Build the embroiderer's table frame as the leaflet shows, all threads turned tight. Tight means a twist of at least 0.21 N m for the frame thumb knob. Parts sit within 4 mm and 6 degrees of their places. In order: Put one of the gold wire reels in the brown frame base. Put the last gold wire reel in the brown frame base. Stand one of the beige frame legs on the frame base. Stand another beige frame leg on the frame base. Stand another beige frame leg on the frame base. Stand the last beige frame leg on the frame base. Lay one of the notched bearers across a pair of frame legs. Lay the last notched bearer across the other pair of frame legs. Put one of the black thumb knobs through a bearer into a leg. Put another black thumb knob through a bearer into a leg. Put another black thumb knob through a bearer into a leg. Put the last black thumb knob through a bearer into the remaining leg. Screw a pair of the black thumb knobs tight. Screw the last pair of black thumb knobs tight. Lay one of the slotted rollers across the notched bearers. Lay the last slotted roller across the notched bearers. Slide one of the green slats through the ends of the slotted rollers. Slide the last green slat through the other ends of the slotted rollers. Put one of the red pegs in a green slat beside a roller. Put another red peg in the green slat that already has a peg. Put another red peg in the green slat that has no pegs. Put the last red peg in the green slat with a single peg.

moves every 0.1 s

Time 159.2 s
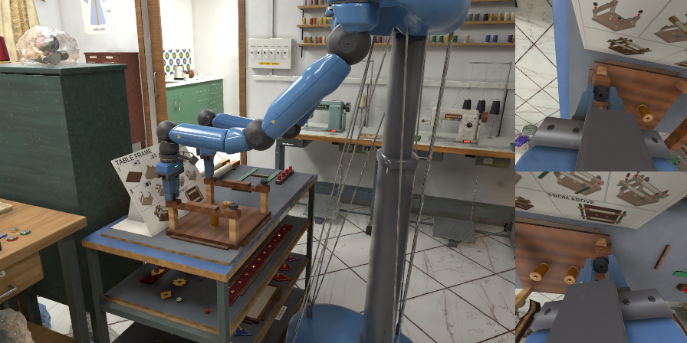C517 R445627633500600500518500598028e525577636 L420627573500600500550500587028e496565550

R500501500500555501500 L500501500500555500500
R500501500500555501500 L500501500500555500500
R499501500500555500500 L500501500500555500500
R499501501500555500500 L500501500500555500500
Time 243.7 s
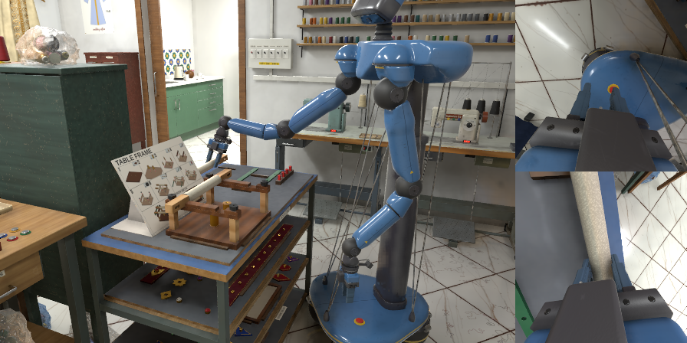C517 R433648742466593486411473538037e529598727 L586747598500600500488500599038e636627603

R475463461504502507500
R474456463504502509500
R475450466504501510500
R478448467502501511500
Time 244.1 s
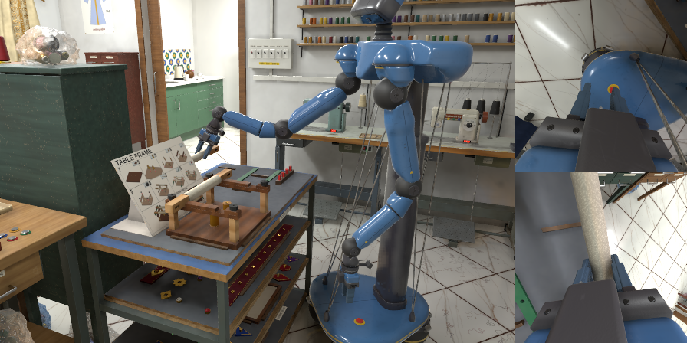C517 R421629726455589494417460538037e525596718 L586748598500600500488500599038e636627603

R481447466501501512500
R483448465501502513500
R484448463500503513500
R488452458498502512500
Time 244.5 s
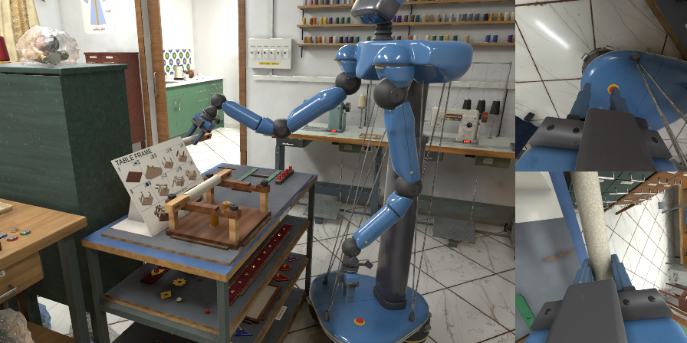C517 R413606710439579498427445540037e522593709 L586748598500600500488500599038e636627603

R493458453498502511500
R498467448498501508500
R503476445497500506500
R509487447497499503500
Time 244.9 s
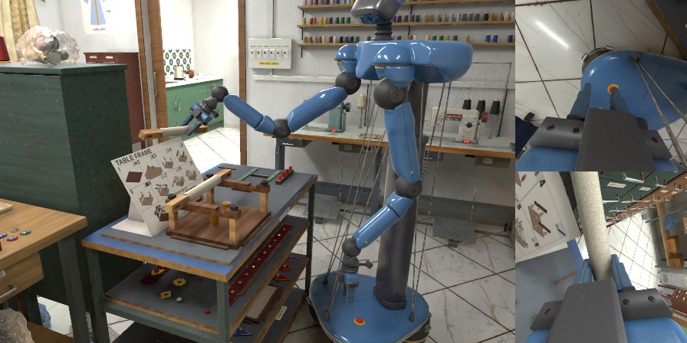C517 R412593691430571497435438543037e522591698 L586747598500600500488500599038e636627603

R513496450497498500500
R518503448497497498500
R523509444496497496500
R528512443496497494500
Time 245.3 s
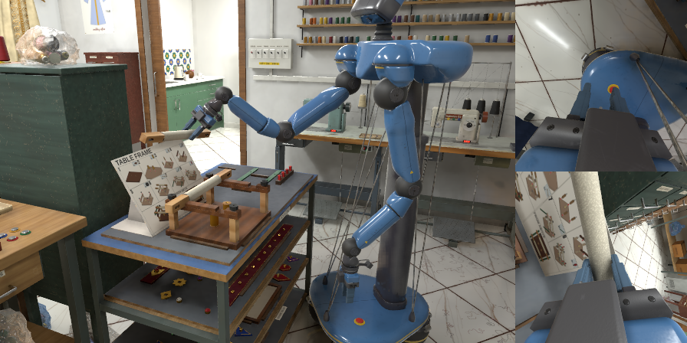C517 R420593664432573491432441544037e525593687 L586747598500600500488500599038e636627603

R531514445497497493500
R533515447497497492500
R535515448497498492500
R538514450498498493500
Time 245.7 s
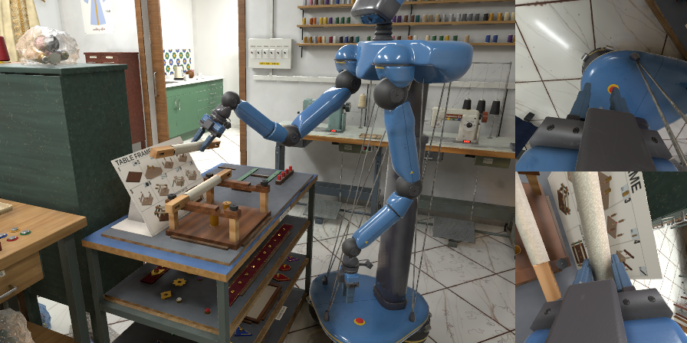C517 R434600640441580486424452543037e531595676 L586748598500600500488500599038e636627603

R541514452498497493500
R543514454499498492500
R544514455499498492500
R546514458500498492500
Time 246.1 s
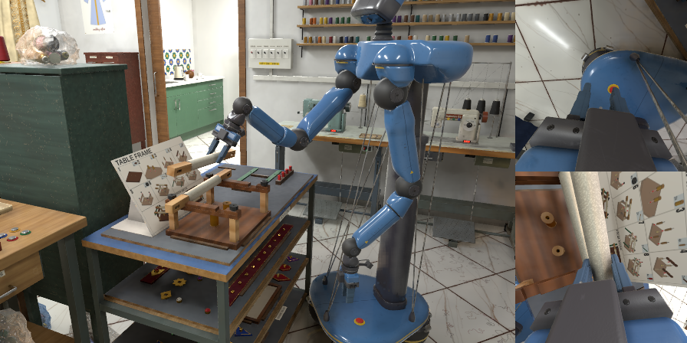C517 R453607619452586484417462541037e538597667 L586748598500600500488500599038e636627603

R547515461500498493500
R544516466500499494500
R540516472500499494500
R534515478501499495500
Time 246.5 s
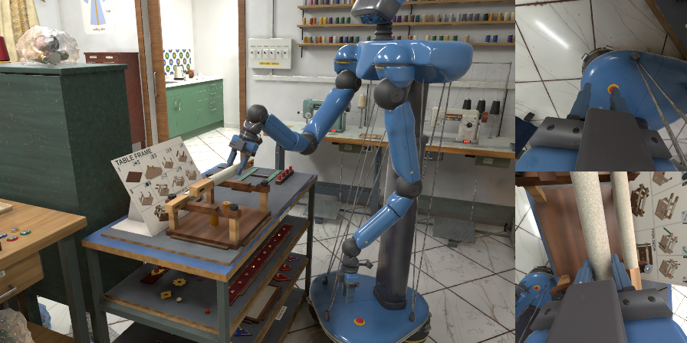C517 R473614603461591484413470539037e546600660 L586748598500600500488500599038e636627603

R527514484501499497500
R518509489500499498500
R511505494
R506502497499500499500
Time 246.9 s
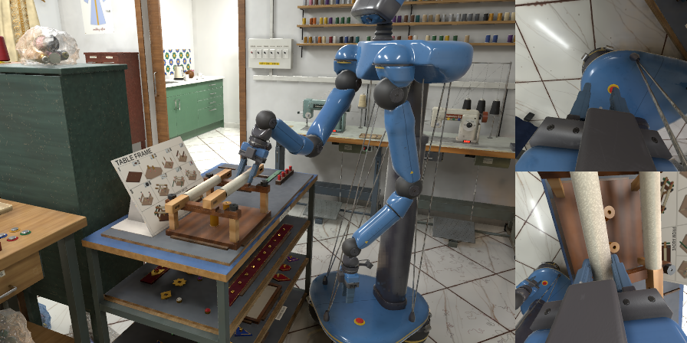C517 R482619598465592485412473538037e551602658 L586748598500600500488500599038e636627603

hold
R501499500
hold
hold
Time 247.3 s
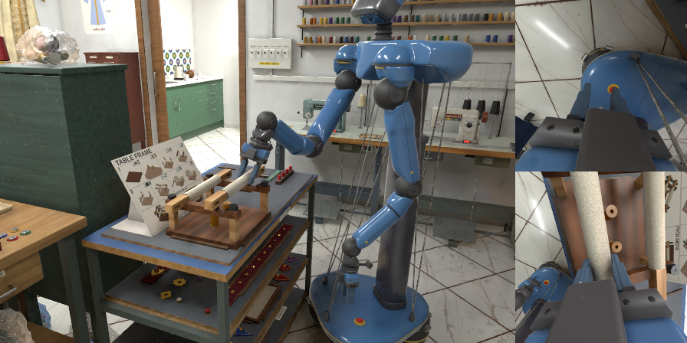C517 R482620598466593485412473538037e551602658 L586748598500600500488500599038e636627603

hold
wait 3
R501504501501500500500
R501510503503500499500
R501510502
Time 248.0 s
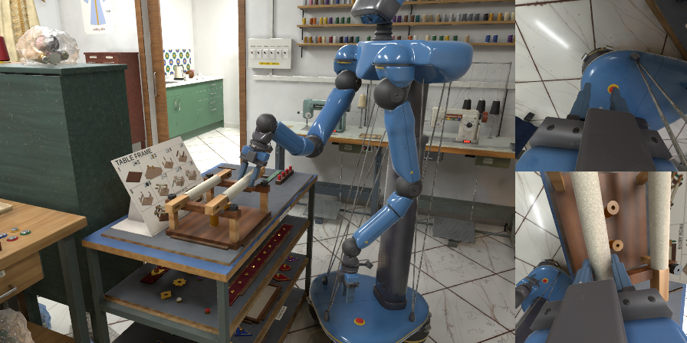C517 R482623598467594488411473537037e551602658 L586748598500600500488500599038e636627603

R501507501501500500500
R501507501
R500506500
R500505500501500499500
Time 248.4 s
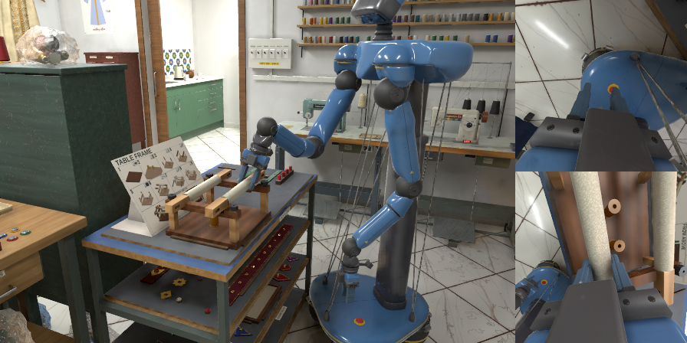C517 R483625598466593487412473538037e552603659 L586747598500600500488500599038e636627603

R500504499
R500504499
R500503499
R499501499498500501500
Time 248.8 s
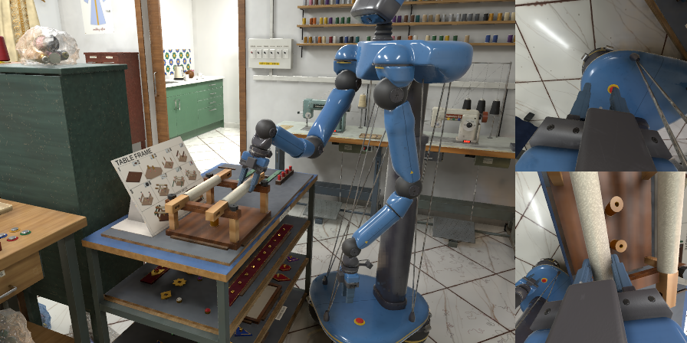C517 R482627598467594489411473537037e552603659 L586748598500600500488500599038e636627603

R500501500497500502500
R501502500497500502500
R500502500497500501500
R500502500
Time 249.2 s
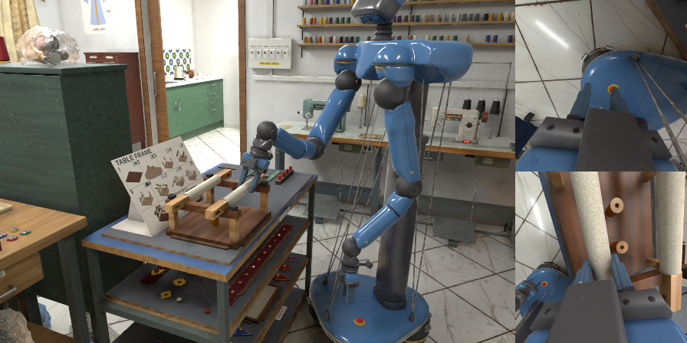C517 R482629598466593486412473538037e553605660 L586747598500600500488500599038e636627603

hold
hold
R500500500499500501516
hold
hold
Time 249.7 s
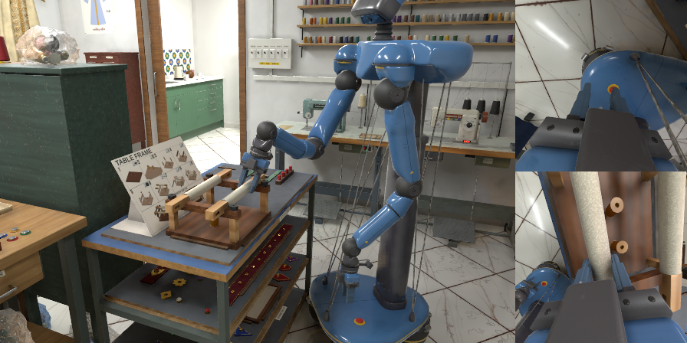C517 R482629598466593486412473538043e553605660 L586748598500600500488500599038e636627603

hold
hold
R500500500
hold
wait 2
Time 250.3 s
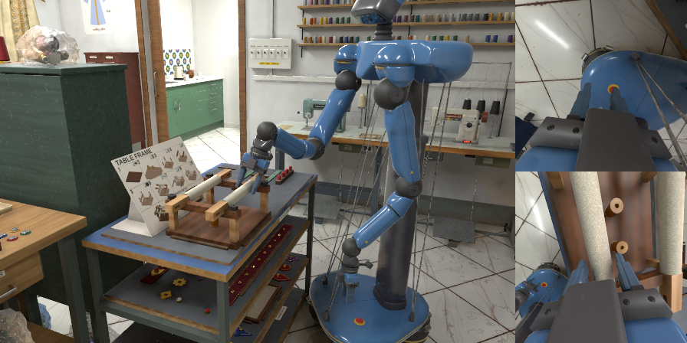C517 R482629598465593485412473538053e553605661 L586748598500600500488500599038e636627603

R502488501
R503476503
R499470507499502500500
R494470513497505500500
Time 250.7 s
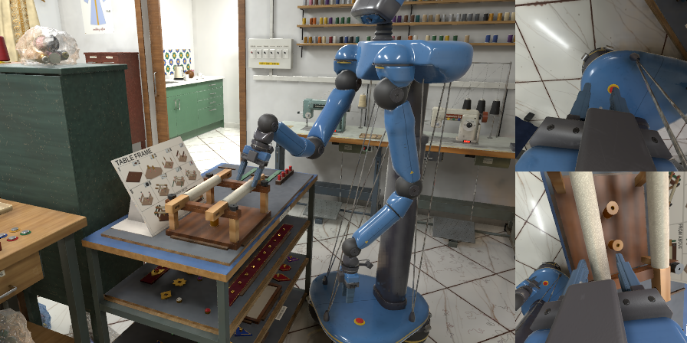C517 R483620599465592485412473540053e552603660 L586748598500600500488500599038e636627603

R486474523494510500500
R478481533492514500500
R471488542490517500500
R469493549489520500500
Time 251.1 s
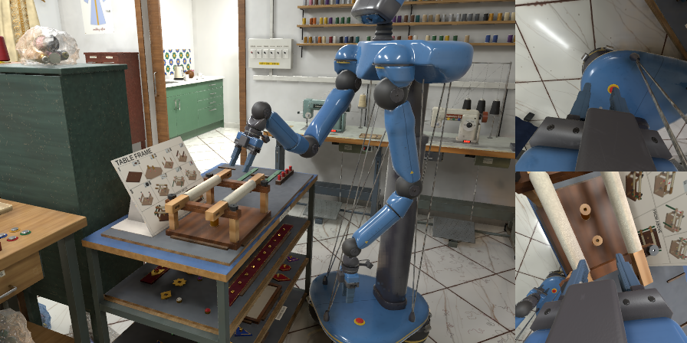C517 R474611613461590481422479559053e547604666 L586748598500600500488500599038e636627603

R470497553490521500500
R471500553491521500500
R473502555493522499500
R476503556493522499500
